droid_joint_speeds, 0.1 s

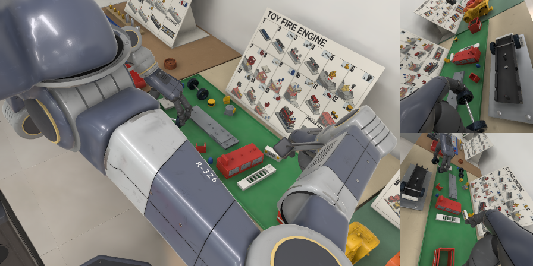R joints 78 81 -102 94 112 -55 -57, 441 -289 191, 0 0 -100, 47 89 0, 96, tips 15 -9 124, 24 101 126, 6 103 125, -10 40 66, -22 39 60. L joints 24 -2 -19 106 31 -86 -58, 387 130 79, 0 1 -100, -56 83 1, 76, tips 15 -4 125, 24 -96 126, 6 -94 125, -10 -42 56, -22 -42 51. Torso joints 692. Base. Camera -5 -564 748, 43 59 -68, 81 -58 1

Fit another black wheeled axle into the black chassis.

[0.00, 0.00, 0.00, 0.00, 0.00, 0.00, 0.00, 0.01, 0.000, 0.000, 0.000, 0.000, 0.000, 0.000, 0.000, 0.000, 0.000, 0.000, 0.000, 0.000, 0.000, 0.000, 0.000, -0.18, -0.73, -0.30, 0.60, -1.00, 0.74, 1.40, 0.36, 0.000, 0.000, 0.000, 0.000, 0.000, 0.000, 0.000, 0.000, 0.000, 0.000, 0.000, 0.000, 0.000, 0.000, 0.000, 0.000, 0.000, 0.000, 0.00]
